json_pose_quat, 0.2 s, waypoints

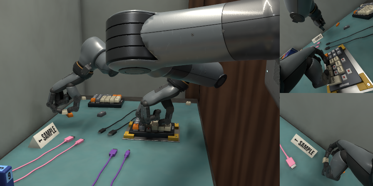R 708 -95 52, 0 1 -100, 99 15 0, 5, tips 17 31 107, 25 59 109, 6 45 66, -13 41 59. L 418 -99 37, 1 0 -100, -95 -31 -1, 9, tips 17 -28 107, 26 -64 109, 6 -44 72, -13 -40 64. Camera 243 672 348, 26 -93 -26, -96 -27 0
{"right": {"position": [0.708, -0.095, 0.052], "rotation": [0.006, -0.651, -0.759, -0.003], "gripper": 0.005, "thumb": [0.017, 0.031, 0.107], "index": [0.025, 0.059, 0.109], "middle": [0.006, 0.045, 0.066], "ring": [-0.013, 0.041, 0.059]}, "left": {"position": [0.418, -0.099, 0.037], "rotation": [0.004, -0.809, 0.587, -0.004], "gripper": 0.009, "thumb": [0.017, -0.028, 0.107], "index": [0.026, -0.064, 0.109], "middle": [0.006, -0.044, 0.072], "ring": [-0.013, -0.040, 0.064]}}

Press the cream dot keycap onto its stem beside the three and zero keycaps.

{"right": {"position": [0.685, -0.099, 0.057], "rotation": [0.004, -0.568, -0.823, -0.006], "gripper": 0.000, "thumb": [0.018, 0.034, 0.106], "index": [0.025, 0.055, 0.108], "middle": [0.006, 0.044, 0.066]}, "left": {"position": [0.409, -0.100, 0.040], "thumb": [0.017, -0.028, 0.108], "index": [0.025, -0.064, 0.109], "middle": [0.006, -0.044, 0.075], "ring": [-0.013, -0.040, 0.066]}}
